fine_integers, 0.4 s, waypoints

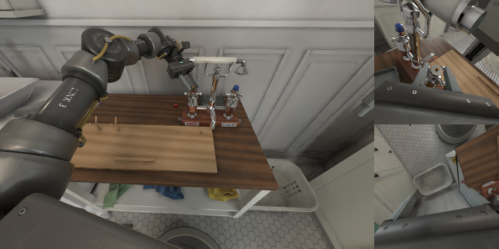R 472 -360 271, 0 0 -100, 0 100 0, 110. L 626 141 187, -49 -69 -53, -81 58 0, 37. Base. Head 16 44. Camera 129 23 459, 69 20 -70, 28 -96 0
47183,-35951,27100,6,31381,42,11000,62583,14062,18687,9996,-19413,5474,3749,0,0,0,2786,7711

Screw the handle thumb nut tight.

47199,-35973,27075,5,31381,45,11000,62494,13908,18555,10888,-19039,5961,3791,-4,0,5,2781,7709
